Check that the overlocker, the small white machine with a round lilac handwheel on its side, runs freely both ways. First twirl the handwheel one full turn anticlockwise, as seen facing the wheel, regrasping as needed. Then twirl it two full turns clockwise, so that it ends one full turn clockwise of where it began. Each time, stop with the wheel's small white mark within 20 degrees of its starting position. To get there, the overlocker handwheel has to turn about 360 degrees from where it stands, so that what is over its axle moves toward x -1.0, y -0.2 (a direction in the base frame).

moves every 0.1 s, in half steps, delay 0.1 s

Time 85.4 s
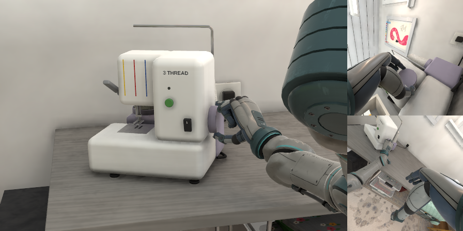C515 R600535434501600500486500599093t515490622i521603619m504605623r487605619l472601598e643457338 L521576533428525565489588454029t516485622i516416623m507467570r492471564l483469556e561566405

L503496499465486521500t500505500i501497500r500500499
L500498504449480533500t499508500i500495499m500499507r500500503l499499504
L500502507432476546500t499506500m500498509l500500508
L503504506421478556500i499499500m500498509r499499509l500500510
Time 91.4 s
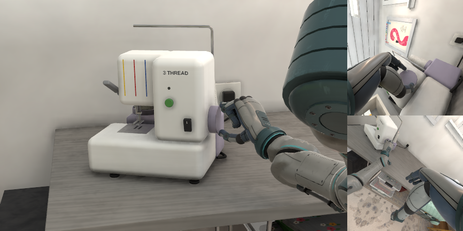C515 R601535434501600500486500599093t515490622i521603619m504605623r487605619l472601598e643457338 L523576532429525566490589455022t519479621i517417623m507467570r493471564l483469556e562566404

L502500497t499513501i499491499m500499506r500500503l500500505
L503500499500500500500t497512500i498495499m500498510r499498509
Li498499500m500498511l500500509
Lt497504500i499501500m499498508r499499504l500500504
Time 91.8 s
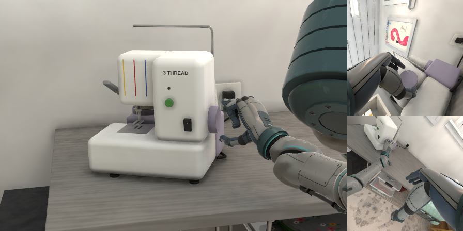C515 R601535434501600500486500599093t515490622i521603619m504605623r487605619l472601598e643457338 L524576531429525566490589455039t517492622i515411622m507466580r492470572l483469562e562566404

L496500500m499498506r500500504l499499507
L495500501r500499503l500499506
L492500502r500499503
L489500503m500500501r500499502
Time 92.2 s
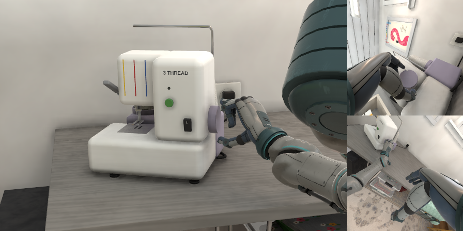C515 R601535434501600500486500599093t515490622i521603619m504605623r487605619l472601598e643457338 L523576532429525566490589455042t515494622i515411622m506464586r491469577l482468569e562566404

L489500503m500500501l500499502
L489500503
L492500502
hold
